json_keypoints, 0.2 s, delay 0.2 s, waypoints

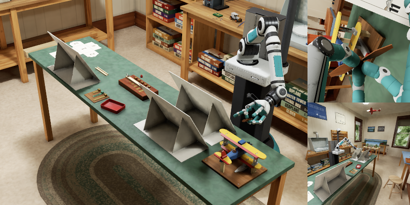R 641 395 126, 93 -14 -32, -18 60 -78, 8, tips 0 -12 133, 89 -29 145, 7 10 133, -8 10 133, -90 -29 145. Base. Camera 2315 1342 1395, -60 -59 -53, -70 71 0
{"arm": {"points": [528.4, 412.5, 164.8, 643.1, 386.7, 137.0, 638.1, 403.5, 115.0], "thumb": [0.0, -11.5, 132.9], "index": [89.5, -28.8, 145.0], "middle": [7.2, 9.8, 133.1], "ring": [-7.6, 9.8, 133.3], "little": [-89.7, -29.3, 145.1]}, "base": [0.0, 0.0, 0.000]}

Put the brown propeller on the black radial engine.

{"arm": {"points": [547.0, 488.6, 110.7, 665.6, 468.6, 105.9, 663.7, 472.2, 86.3], "thumb": [0.0, -4.8, 127.8], "index": [89.4, -28.8, 145.1], "middle": [4.1, 5.6, 129.8], "ring": [-3.6, 4.0, 128.2], "little": [-89.4, -29.3, 145.2]}, "base": [-0.4, -0.6, 0.000]}
